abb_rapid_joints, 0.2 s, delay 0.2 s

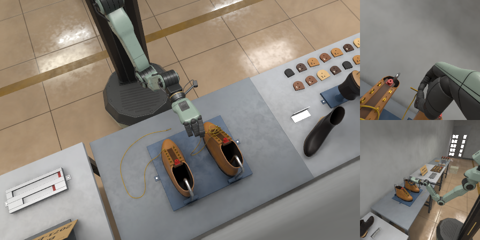R joints -22 31 115 -12 -65 9, 750 246 228, 68 16 -71, 70 11 70, 0, tips 23 48 129, 25 64 131, 8 53 79, -14 50 71. Torso joints 460. Camera 1082 100 1236, -38 8 -92, 23 97 -2
MoveAbsJ [-22.2,30.6,115.1,-11.7,-64.6,8.8], vmax, fine, tool0;
g_MoveTo 0.0;
Set_thumb [22.6,48.1,128.7];
Set_index [24.9,64.0,130.8];
Set_middle [7.9,53.3,79.4];
Set_ring [-13.8,49.9,70.7];
Set_torso [460.0];

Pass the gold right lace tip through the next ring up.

MoveAbsJ [-31.7,27.9,108.7,-33.7,-60.3,18.8], vmax, fine, tool0;
g_MoveTo 0.3;
Set_thumb [22.9,50.4,127.4];
Set_index [25.3,61.2,129.7];
Set_middle [7.9,53.3,78.7];
Set_ring [-13.7,49.1,70.5];
